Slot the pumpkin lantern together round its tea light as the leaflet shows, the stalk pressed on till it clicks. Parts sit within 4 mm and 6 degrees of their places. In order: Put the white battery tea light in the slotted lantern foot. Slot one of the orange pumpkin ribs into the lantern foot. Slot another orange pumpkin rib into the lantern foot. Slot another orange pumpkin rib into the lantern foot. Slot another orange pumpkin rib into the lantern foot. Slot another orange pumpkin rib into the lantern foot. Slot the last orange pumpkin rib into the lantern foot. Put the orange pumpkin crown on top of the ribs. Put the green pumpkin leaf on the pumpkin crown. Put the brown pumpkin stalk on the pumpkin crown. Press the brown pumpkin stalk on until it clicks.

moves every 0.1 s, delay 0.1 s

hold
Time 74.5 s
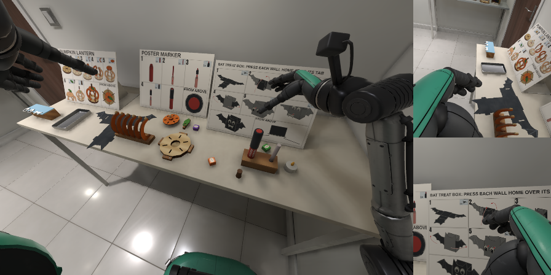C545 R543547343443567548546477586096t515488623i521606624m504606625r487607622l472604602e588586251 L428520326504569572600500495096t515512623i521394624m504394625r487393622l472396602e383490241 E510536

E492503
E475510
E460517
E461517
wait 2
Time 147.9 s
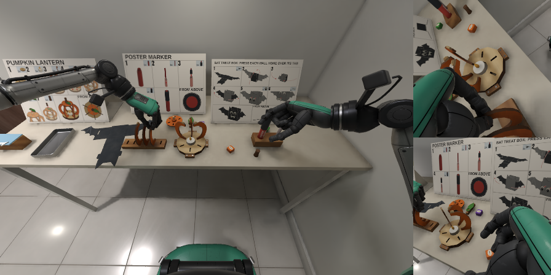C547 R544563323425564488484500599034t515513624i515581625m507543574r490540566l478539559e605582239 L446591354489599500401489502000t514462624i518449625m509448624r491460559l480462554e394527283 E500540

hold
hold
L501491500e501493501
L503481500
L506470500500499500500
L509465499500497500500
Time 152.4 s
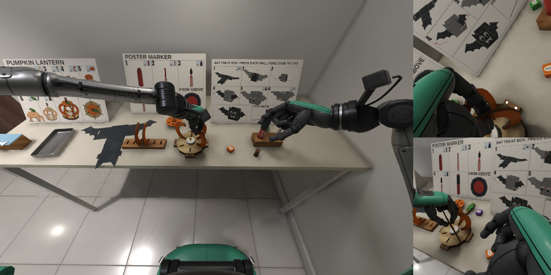C547 R544563323425564488484500599034t515513624i515581625m507543574r490540566l478539559e605582239 L492591349501600501450501414011t514468624i519442625m507441625r491460560l478462556e408513291 E500540

Li503498500m499499500r500500502l501500502
Lm500499500r500500502
Lt500499500l501499501
Li501500500r499500502l500499501
hold
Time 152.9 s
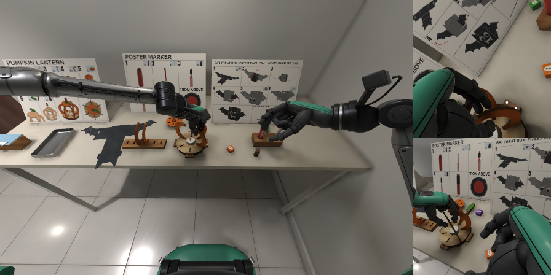C547 R544563323425564488484500599034t515513624i515581625m507543574r490540566l478539559e605582239 L492591349501600501450501414015t515469624i523439626m507438625r491460564l479462558e408513291 E500540

L500494500r500500502
L500485500l500500501
L499474499500499500500
L497466499500497500500e496483492
L493467499500493500500
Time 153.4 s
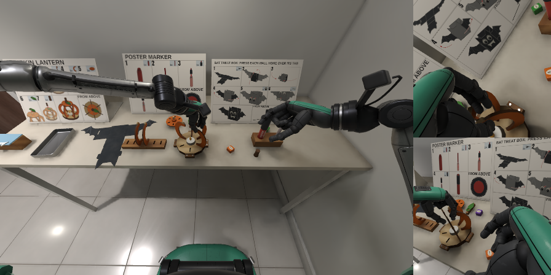C547 R544563323425564488484500599034t515513624i515581625m507543574r490540566l478539559e605582239 L492584349501600501451501413015t515468624i524439626m507438625r490460566l479461560e407508289 E500540

L487477500501487500500
L481489501502482500500
L478494502502479500500
L476497502502476500500e497494495
L474498501502473500500e501493497
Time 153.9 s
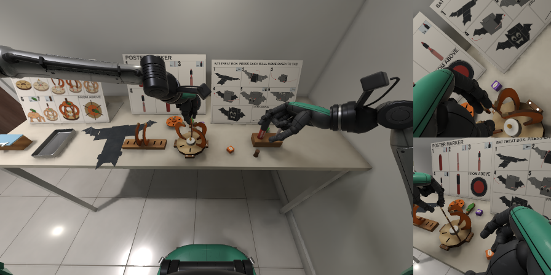C547 R544563323425564488484500599034t515513624i515581625m507543574r490540566l478539559e605582239 L483575350501600504478504403015t515468624i524439626m507438625r490460566l479461560e403505286 E500540

L472498501502471501500
L470497502503470501500
L470499502503470501500
L471500502502470501500e507495503
L471500502502469502500
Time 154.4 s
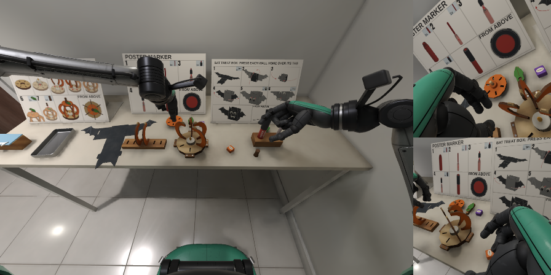C547 R544563323425564488484500599034t515513624i515581625m507543574r490540566l478539559e605582239 L468574351497600509530509405015t515468624i524439626m507438625r490460566l479461560e404503285 E500540

L472500502502469502500
L471501502502470502500
L471502502501470503500
L471502502501470503500e512501508
L472503502501470503500e512501508
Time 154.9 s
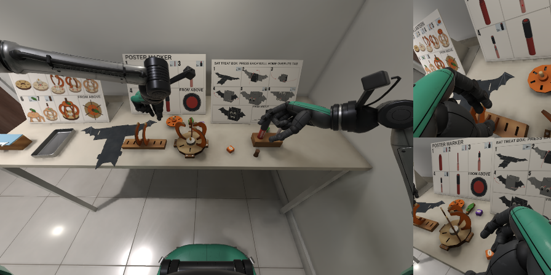C547 R544563323425564488484500599034t515513624i515581625m507543574r490540566l478539559e605582239 L452574352489599509575514436015t515468624i524439626m507438625r490460566l479461560e408503288 E500540

L472502503501470503500
L473502503501470503500
L472505503501471503500
L473507503501472502500
L478511502501479502500
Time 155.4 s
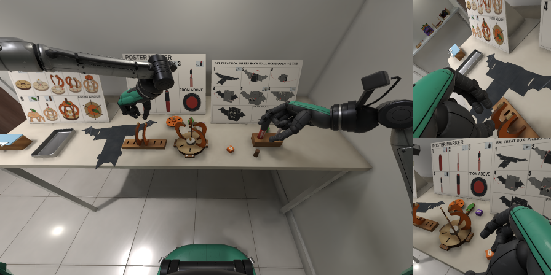C547 R544563323425564488484500599034t515513624i515581625m507543574r490540566l478539559e605582239 L437576354481598503597519484015t515468624i524439626m507438625r490460566l479461560e413508293 E500540

L487517501500489501500e505507506
L494516500e504506504
L499508500
hold
hold
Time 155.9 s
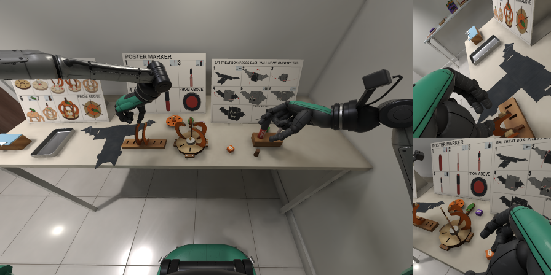C547 R544563323425564488484500599034t515513624i515581625m507543574r490540566l478539559e605582239 L432582354479598500598521498015t515468624i524439626m507438625r490460566l479461560e414510294 E500540

hold
L498505499500499500500
L497511499
L496514500
L497513500
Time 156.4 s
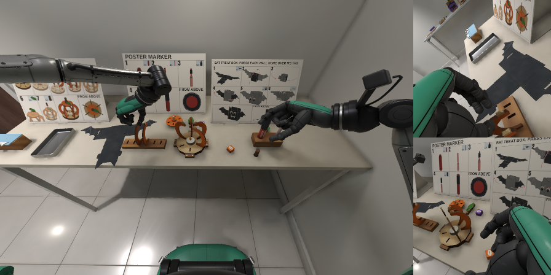C547 R544563323425564488484500599034t515513624i515581625m507543574r490540566l478539559e605582239 L431585354479598500598521499015t515468624i524439626m507438625r490460566l479461560e414512294 E500540

L497513499
L498512499
L499507500
hold
L500500500499500500500
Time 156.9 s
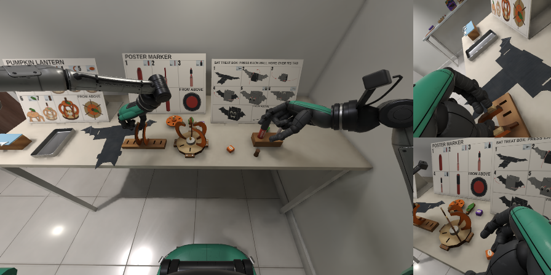C547 R544563323425564488484500599034t515513624i515581625m507543574r490540566l478539559e605582239 L430590354479598500598521499015t515468624i524439626m507438625r490460566l479461560e414515295 E500540

hold
hold
Lt500499500i500502500m500501500
Lt500496500i500506500m500505500
Lt500496500
Lt500496500i500506499m500505500
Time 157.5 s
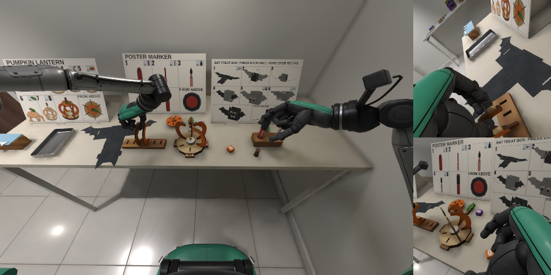C547 R544563323425564488484500599034t515513624i515581625m507543574r490540566l478539559e605582239 L430590354479598499598521499007t515465624i524443626m507442625r490460566l479461560e414515295 E500540

Lt500496500i500506499m500505500
Lt500496500i500505500m500505500
Lt500501500i499500500m500505500
Lt501491497i498504498m499503498r500500499l500500499
Lt502479491i497509495m499507495r500500497l501500498
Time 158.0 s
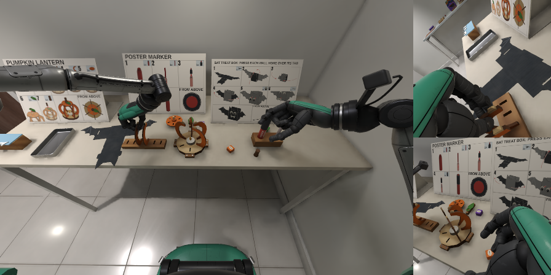C547 R544563323425564488484500599034t515513624i515581625m507543574r490540566l478539559e605582239 L430590354479598499598521499002t515464625i523447625m507447626r490460566l479461560e414515295 E500540

Lt504469486i497513494m499511493l501500497
Li497514494m499512493r500500497
Lm498513493r500500497l501500497
hold
Li497515493r500500497l500500498
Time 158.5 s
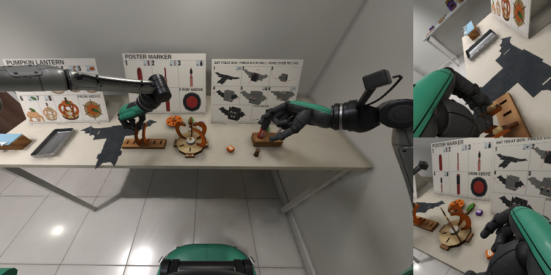C547 R544563323425564488484500599034t515513624i515581625m507543574r490540566l478539559e605582239 L430590354479598499598521499000t515461624i523447625m505447625r491460561l480461555e414515295 E500540

Lr499500497l500500498
Lt503472486l501501499
hold
hold
Lr500499499
Lt503471486
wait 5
L502491500
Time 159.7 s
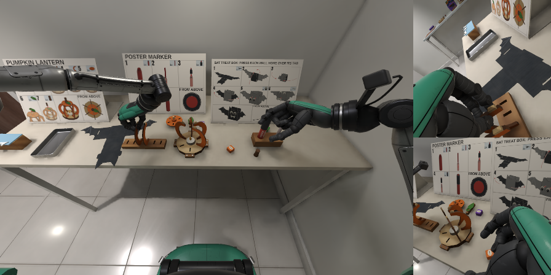C547 R544563323425564488484500599034t515513624i515581625m507543574r490540566l478539559e605582239 L430590354479598499598521499000t516462624i527448625m504447624r490460558l480462554e414515295 E500540

L503481500
L505468500e500484496
L507458500e502480495
L508451500e503477494
L509450499500501500500
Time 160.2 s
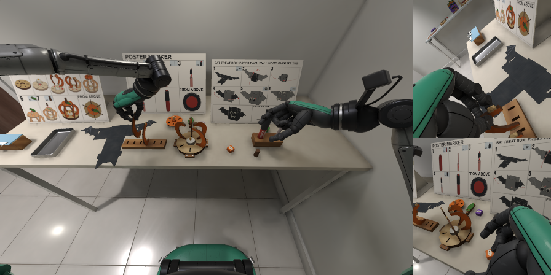C547 R544563323425564488484500599034t515513624i515581625m507543574r490540566l478539559e605582239 L433573354479598499598521499000t516462624i527448625m504447625r490460558l480462554e414507293 E500540

L514454499500506500500e503477492
L519463498500511499500e506472490
L522476497500515498500e504479492
L523487496499517498500e500487493
L526494496499521497500
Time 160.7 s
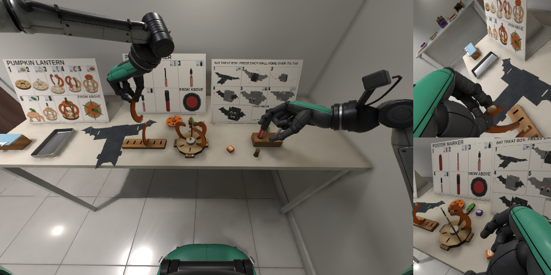C547 R544563323425564488484500599034t515513624i515581625m507543574r490540566l478539559e605582239 L443556353482598503596518479000t516462624i527448625m504447625r490460558l480462554e416496289 E500540

L529496496499524496500
L532497495499527496500
L534497494499528496500
L536499494498529496500e495495494
L535501495497529496500e495502498
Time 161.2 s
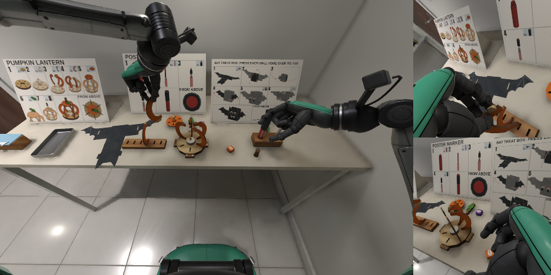C547 R544563323425564488484500599034t515513624i515581625m507543574r490540566l478539559e605582239 L461555351491599507576511436000t516462624i527448625m504447625r490460558l480462554e413494286 E500540

L532509495498527497500e493509501
L527518496498523497500
L518525498498515498500
L508529500499507498500
L502532500
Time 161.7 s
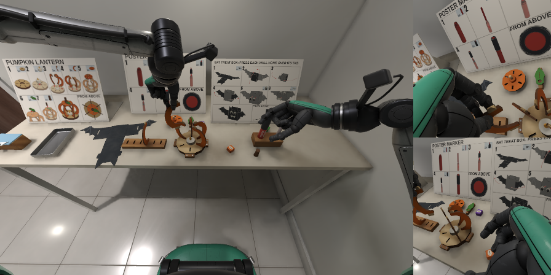C547 R544563323425564488484500599034t515513624i515581625m507543574r490540566l478539559e605582239 L473565349497600505550505414000t516462624i527448625m504447625r490460558l480462554e411499288 E500540

L500532500e502509506
L500531500
L500530500
L499528500
L500522500
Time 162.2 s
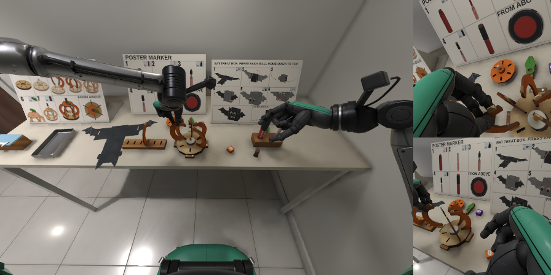C547 R544563323425564488484500599034t515513624i515581625m507543574r490540566l478539559e605582239 L473581349498600505550505413000t516462624i527448625m504447625r490460558l480462554e412506292 E500540

L500513500
hold
hold
hold
L500502500500499501500
L500504501500498501500
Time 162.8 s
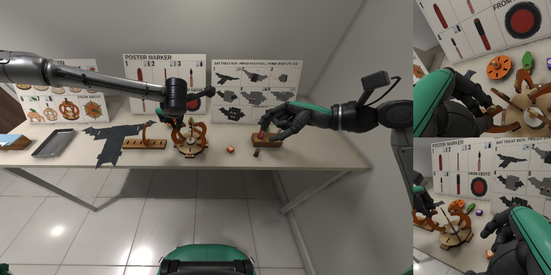C547 R544563323425564488484500599034t515513624i515581625m507543574r490540566l478539559e605582239 L473585349498600505550505414000t516462624i527448625m504447625r490460558l480462554e413507293 E500540

L500506501499498501500
L500506500499498501500
L500507500
L500508500
L500509500
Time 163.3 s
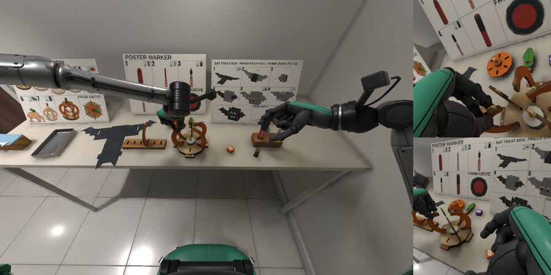C547 R544563323425564488484500599034t515513624i515581625m507543574r490540566l478539559e605582239 L473588349496600504553505415000t516462624i527448625m504447625r490460558l480462554e415509294 E500540

L500508500e504502503
L500505500e503499501
hold
hold
hold
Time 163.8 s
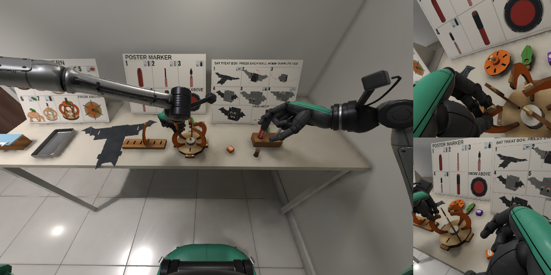C547 R544563323425564488484500599034t515513624i515581625m507543574r490540566l478539559e605582239 L473591350496600504553505415000t516462624i527449625m504447625r490460558l480462554e416509295 E500540

Lt502478490i495510495m501510495l500500501
Lt501492498i498504499m500503499l500500501
Lt500501500i500499500m500499500l501500500
Lt500501500i501499500l501500500
Lt500501500i501498500m500498500
Lt500501500i501498500m499498500
Lt500505500i500493500m499494500r500500501l500500501
